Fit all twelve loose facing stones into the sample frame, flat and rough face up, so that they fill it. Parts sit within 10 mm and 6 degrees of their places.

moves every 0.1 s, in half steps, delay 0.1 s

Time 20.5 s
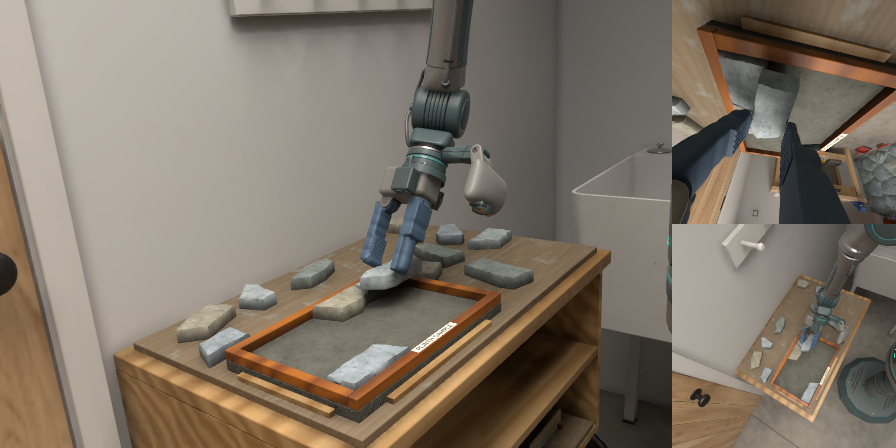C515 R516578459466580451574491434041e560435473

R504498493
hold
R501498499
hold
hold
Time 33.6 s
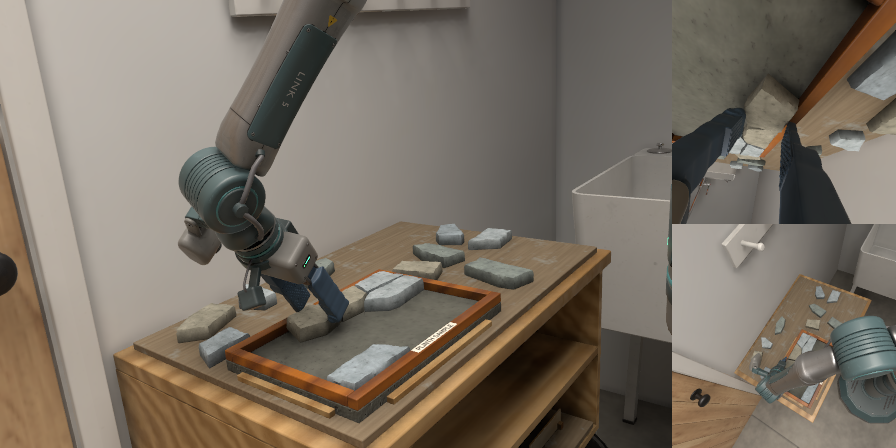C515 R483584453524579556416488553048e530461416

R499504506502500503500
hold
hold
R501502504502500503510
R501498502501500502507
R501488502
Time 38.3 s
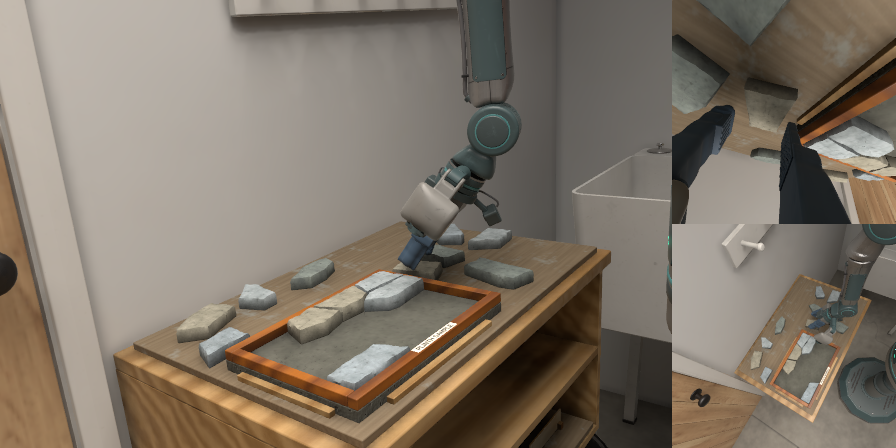C515 R521588492447583516461492408060e561439478

R495510504
R500504504500500500460
R501500502500500500460
R502498499500500500460
R502498499501500502460
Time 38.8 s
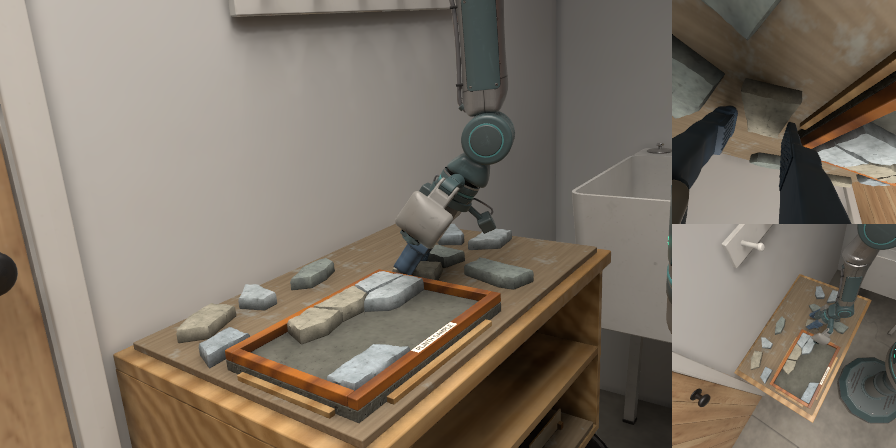C515 R521590493447583515461492408048e560441478

R502498499501500502490
R502498499500500500490
R502494499500500500490
R502482499
R502466499
R501450497
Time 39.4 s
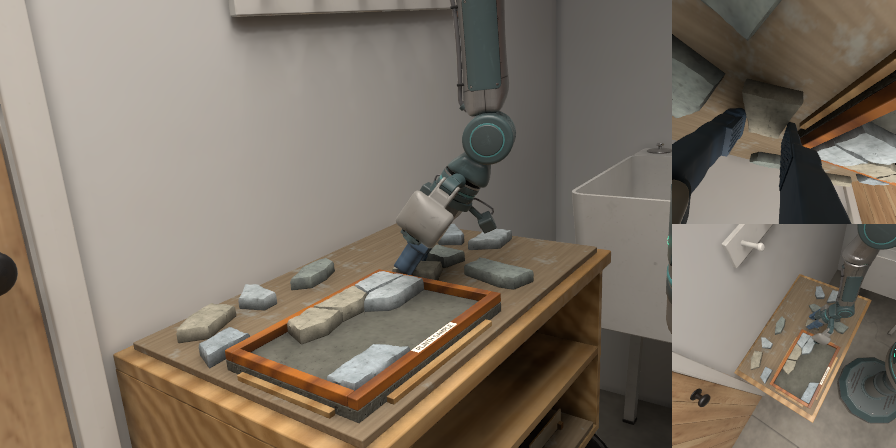C515 R521588493447583516461492408047e561438478

R503444496
R502446495500498500500
R502454490500492500500
R505468473500476500500
R508482455500460500500
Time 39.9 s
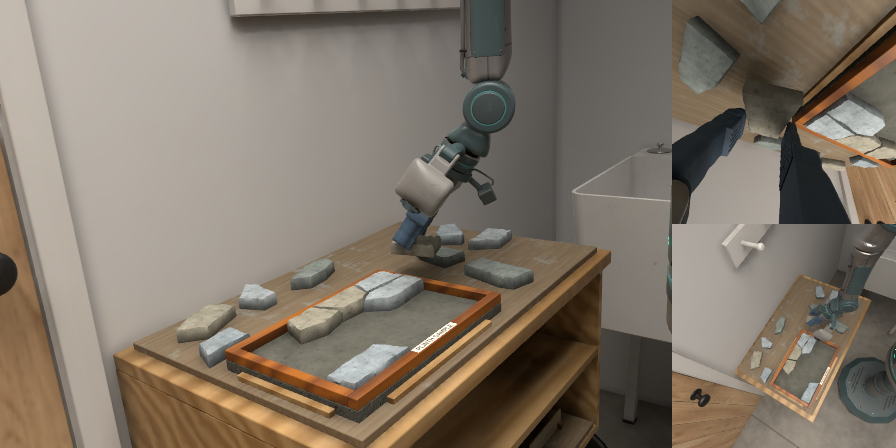C515 R521576491446583514465492407047e566427474

R512496435500442500500
R513500421500430500500
R517504411500424500500
R518506409500422498500
R519508407498420498500
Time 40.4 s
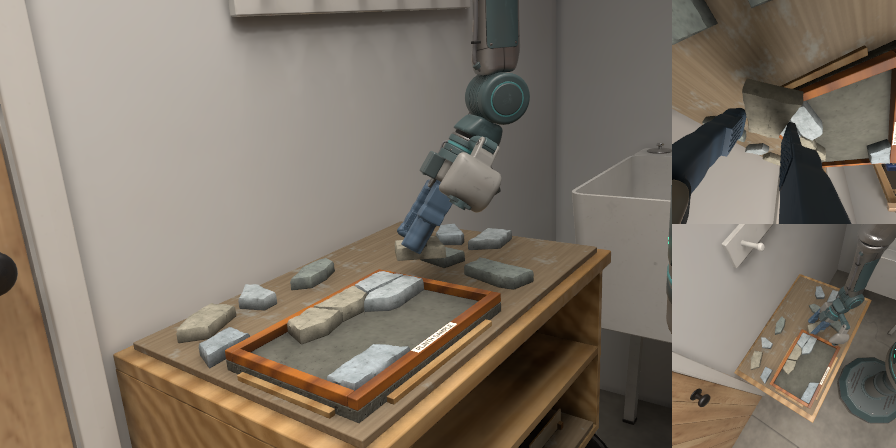C515 R524576474447583484519493402047e567428476

R519508410498422500500
R518508421500430500500
R517508437500442500500
R510504461500464500500
R507502480500482500500
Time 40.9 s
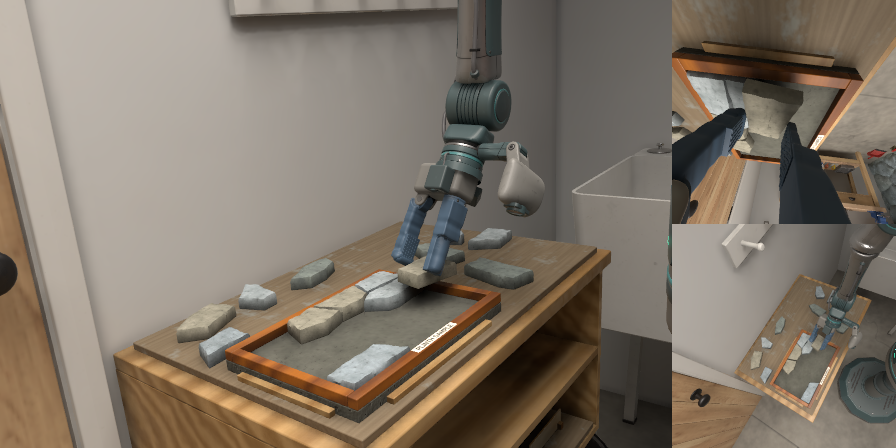C515 R528578455466583456571492430047e562431473

R503498491500494500500
R503498494500496500500
hold
hold
hold
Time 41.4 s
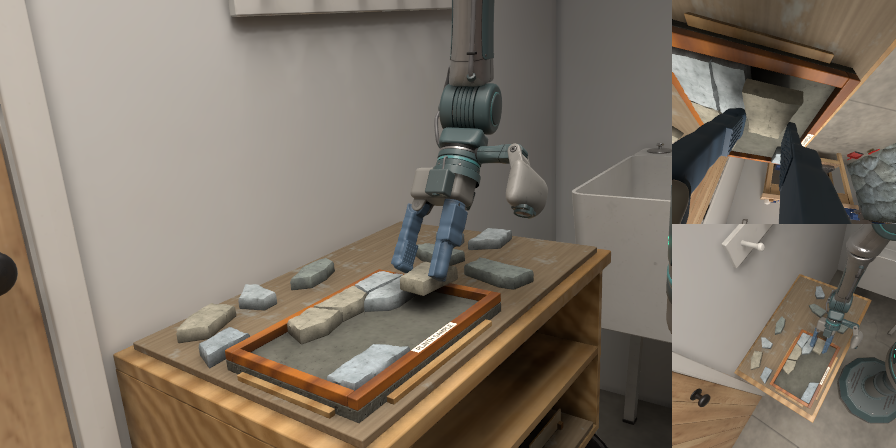C515 R528578453468583455574492434047e562431472

R503504500501500501500
R503512500
R503518500503500503500
R501518499506500506500
R501520499511500511500
R504518499515500516500
